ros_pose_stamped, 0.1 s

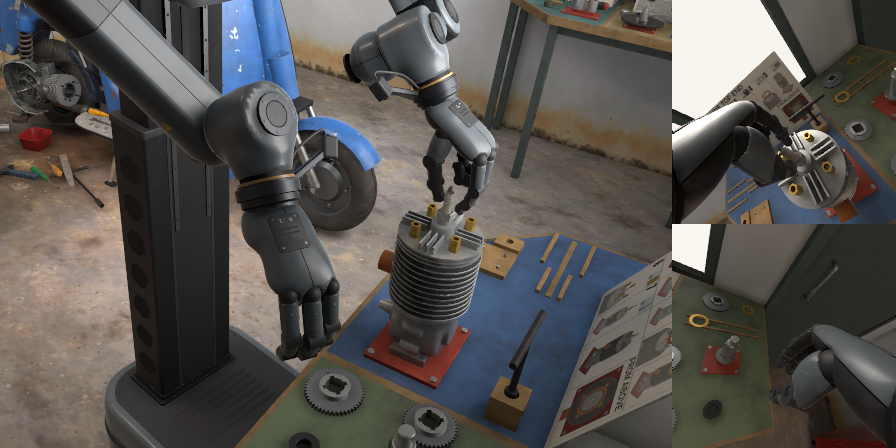R 556 -338 263, -1 0 -100, 94 -34 -1, 28, tips 17 24 124, 26 69 125, 6 69 125, -15 69 121. L 527 -6 278, -2 -1 -100, -99 -17 2, 9, tips 17 -29 123, 25 -65 125, 6 -44 75, -13 -40 66. Base. Camera 910 -750 755, -52 66 -55, 75 66 9
right_pose: {position: {x: 0.5563, y: -0.3384, z: 0.2627}, orientation: {x: -0.819, y: -0.573, z: 0.004, w: 0.004}}
right_gripper: {position: 0.0282}
right_thumb: {thumb_x: 0.0168, thumb_y: 0.0244, thumb_z: 0.1238}
right_index: {index_x: 0.0255, index_y: 0.0691, index_z: 0.1251}
right_middle: {middle_x: 0.0056, middle_y: 0.0690, middle_z: 0.1247}
right_ring: {ring_x: -0.0145, ring_y: 0.0687, ring_z: 0.1208}
left_pose: {position: {x: 0.5265, y: -0.0056, z: 0.2782}, orientation: {x: 0.764, y: -0.645, z: -0.004, w: 0.008}}
left_gripper: {position: 0.0090}
left_thumb: {thumb_x: 0.0166, thumb_y: -0.0287, thumb_z: 0.1231}
left_index: {index_x: 0.0251, index_y: -0.0647, index_z: 0.1245}
left_middle: {middle_x: 0.0056, middle_y: -0.0437, middle_z: 0.0746}
left_ring: {ring_x: -0.0131, ring_y: -0.0398, ring_z: 0.0663}
base: {forward: 0.0000, left: 0.0000, turn_left: 0.000}

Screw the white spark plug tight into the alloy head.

right_pose: {position: {x: 0.5567, y: -0.3383, z: 0.2624}, orientation: {x: -0.819, y: -0.573, z: 0.004, w: 0.004}}
right_gripper: {position: 0.0280}
right_thumb: {thumb_x: 0.0167, thumb_y: 0.0245, thumb_z: 0.1238}
right_index: {index_x: 0.0252, index_y: 0.0689, index_z: 0.1243}
right_middle: {middle_x: 0.0056, middle_y: 0.0689, middle_z: 0.1247}
right_ring: {ring_x: -0.0147, ring_y: 0.0689, ring_z: 0.1208}
left_pose: {position: {x: 0.5254, y: -0.0057, z: 0.2789}, orientation: {x: 0.845, y: -0.535, z: -0.002, w: 0.001}}
left_gripper: {position: 0.0051}
left_thumb: {thumb_x: 0.0172, thumb_y: -0.0309, thumb_z: 0.1231}
left_index: {index_x: 0.0251, index_y: -0.0613, index_z: 0.1245}
left_middle: {middle_x: 0.0056, middle_y: -0.0439, middle_z: 0.0739}
left_ring: {ring_x: -0.0133, ring_y: -0.0402, ring_z: 0.0656}
